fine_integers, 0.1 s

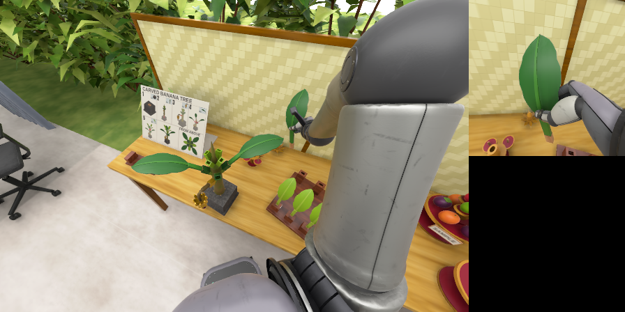R 504 -379 331, 63 22 -74, 36 -93 2, 5, tips 13 29 105, 18 47 106, 4 46 105, -11 43 103. Base. Camera 123 -23 743, 59 -18 -79, -29 -96 0
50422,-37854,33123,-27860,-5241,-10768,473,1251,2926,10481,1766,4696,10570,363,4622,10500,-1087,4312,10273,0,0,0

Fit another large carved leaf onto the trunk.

52920,-31176,34085,-26431,-6144,-8755,0,1264,3409,10360,1757,4482,10550,364,4557,10474,-1091,4221,10208,5,15,1
